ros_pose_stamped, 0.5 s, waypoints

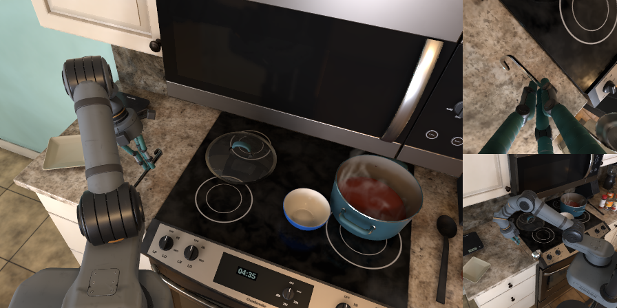R 601 45 79, -10 -33 -94, -34 -87 35, 9. Base. Camera -168 -200 971, 68 -2 -73, 1 -100 3
pose: {position: {x: 0.6007, y: 0.0454, z: 0.0790}, orientation: {x: 0.968, y: -0.180, z: -0.018, w: 0.176}}
gripper: {position: 0.0088}
base: {forward: 0.0000, left: 0.0000, turn_left: 0.000}

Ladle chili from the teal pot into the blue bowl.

pose: {position: {x: 0.5878, y: 0.0495, z: 0.0865}, orientation: {x: 0.967, y: -0.180, z: -0.027, w: 0.178}}
gripper: {position: 0.0006}
